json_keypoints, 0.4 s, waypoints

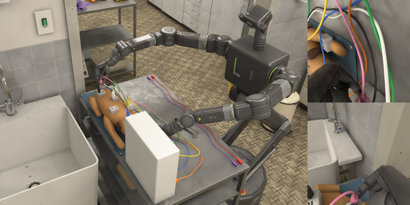R 695 -492 111, 37 42 -83, 70 -71 -5, 0, tips 16 37 124, 16 59 125, 7 45 63, -10 43 56, -22 41 51. L 729 51 55, 85 15 -50, 9 90 43, 1, tips 15 -36 124, 17 -58 125, 7 -45 62, -10 -43 56, -22 -42 51. Base. Camera 1389 915 1141, -48 -64 -60, -81 58 4
{"right": {"points": [650.9, -542.1, 210.7, 688.2, -484.7, 111.5, 702.4, -499.2, 110.6], "thumb": [15.8, 36.7, 123.8], "index": [16.4, 59.0, 125.1], "middle": [6.7, 45.0, 62.7], "ring": [-10.1, 43.0, 55.8], "little": [-21.7, 41.3, 51.1]}, "left": {"points": [626.0, 32.4, 114.3, 729.5, 60.0, 59.0, 727.7, 41.5, 50.3], "thumb": [14.6, -35.8, 123.5], "index": [16.9, -57.8, 125.2], "middle": [6.6, -44.8, 62.3], "ring": [-10.3, -43.2, 55.9], "little": [-21.8, -41.7, 50.9]}, "base": [0.0, 0.0, 0.000]}

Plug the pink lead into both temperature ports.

{"right": {"points": [646.7, -537.4, 206.1, 687.3, -483.5, 106.4, 701.3, -497.7, 106.4], "thumb": [20.7, 66.7, 109.8], "index": [22.4, 28.0, 109.1], "middle": [6.7, 44.5, 62.9], "ring": [-10.4, 42.5, 55.9], "little": [-21.0, 40.5, 51.7]}, "left": {"points": [627.7, 33.6, 114.7, 731.3, 60.5, 59.5, 729.5, 42.5, 51.0], "thumb": [19.0, -66.7, 109.0], "index": [21.9, -25.8, 108.0], "middle": [6.6, -44.3, 62.9], "ring": [-10.7, -42.8, 55.4], "little": [-21.4, -41.6, 50.8]}, "base": [0.1, 0.0, 0.000]}
